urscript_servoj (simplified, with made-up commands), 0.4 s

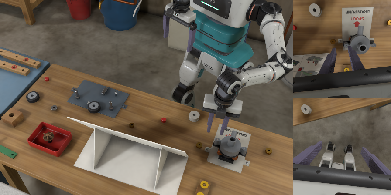R joints 113 12 -86 96 -67 97 -94, 374 6 1093, 0 0 -100, 0 -100 0, 128. L joints 84 42 -63 58 74 -107 42, 579 386 996, 0 0 -100, -49 87 0, 38. Torso joints 364. Base. Camera 1295 718 2002, -48 -47 -74, -70 71 1
right: servoj([1.9708, 0.2172, -1.4952, 1.6731, -1.1649, 1.6843, -1.6454])
right: rq_move(0)
left: servoj([1.4678, 0.7247, -1.0980, 1.0141, 1.2834, -1.8691, 0.7376])
left: rq_move(179)
set_torso([0.364])
set_base([0.000, 0.000, 0.0000])

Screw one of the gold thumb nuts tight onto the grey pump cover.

right: servoj([1.9703, 0.2175, -1.4953, 1.6743, -1.1652, 1.6833, -1.6447])
left: servoj([1.3702, 0.6409, -1.1462, 0.9872, 1.2679, -1.7313, 0.9184])
set_base([0.000, 0.000, -0.0001])
